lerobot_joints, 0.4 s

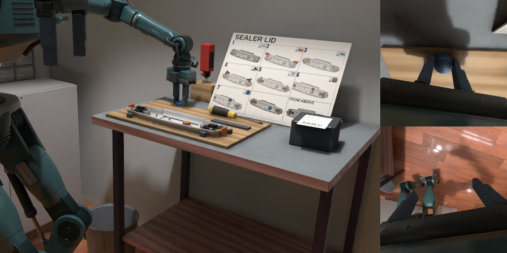R joints -11 119 21 121 -61 83 -143, 347 -332 289, 0 0 -100, 0 -100 0, 110. L joints 77 69 -99 88 -94 69 -109, 446 431 27, 0 0 -100, 77 -64 0, 35. Torso joints 400. Base. Camera 637 -1003 384, -10 95 -30, 99 12 4
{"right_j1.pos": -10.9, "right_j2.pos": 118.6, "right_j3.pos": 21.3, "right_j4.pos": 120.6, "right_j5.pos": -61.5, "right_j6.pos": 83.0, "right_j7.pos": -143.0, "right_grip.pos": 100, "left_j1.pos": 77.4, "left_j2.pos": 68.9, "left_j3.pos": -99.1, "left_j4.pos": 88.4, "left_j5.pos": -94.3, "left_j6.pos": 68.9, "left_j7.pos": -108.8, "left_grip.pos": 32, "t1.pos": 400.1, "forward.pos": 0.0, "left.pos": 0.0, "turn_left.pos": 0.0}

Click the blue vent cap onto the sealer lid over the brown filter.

{"right_j1.pos": -11.0, "right_j2.pos": 118.6, "right_j3.pos": 21.4, "right_j4.pos": 120.5, "right_j5.pos": -61.5, "right_j6.pos": 83.0, "right_j7.pos": -143.1, "right_grip.pos": 100, "left_j1.pos": 81.7, "left_j2.pos": 68.1, "left_j3.pos": -96.5, "left_j4.pos": 92.6, "left_j5.pos": -93.9, "left_j6.pos": 75.9, "left_j7.pos": -104.3, "left_grip.pos": 0, "t1.pos": 400.0, "forward.pos": 0.0, "left.pos": 0.0, "turn_left.pos": 0.0}
